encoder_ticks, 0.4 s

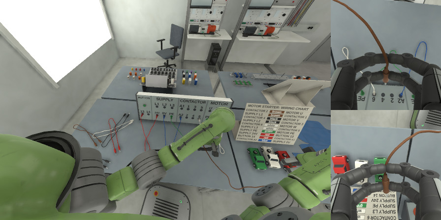R joints 48 -10 86 41 110 160 -41, 368 -520 1084, 0 0 -100, -22 98 0, 0, tips 18 -6 129, 18 7 130, -18 11 131, -18 -11 131. L joints -47 -11 91 35 65 -153 33, 373 -122 1086, 0 0 -100, -20 98 0, 0, tips 19 9 128, 18 -2 130, -18 -10 133, -18 11 133. Torso joints 816. Base. Head 14 50. Camera 106 16 1659, 62 16 -77, 25 -97 0
2597,1930,3026,2520,3297,3866,1581,0,18,-6,129,18,7,130,-18,11,131,-18,-11,131,1511,1920,3080,2452,2785,305,2429,0,19,9,128,18,-2,130,-18,-10,133,-18,11,133,816,0,0,2048,2212,2619

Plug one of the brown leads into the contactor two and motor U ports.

2597,1930,3027,2519,3297,3866,1580,0,18,1,124,18,-5,122,-18,-5,121,-18,5,122,1512,1920,3080,2452,2785,305,2428,0,19,3,126,18,11,120,-18,11,120,-18,-10,120,816,11,4,2040,2212,2619
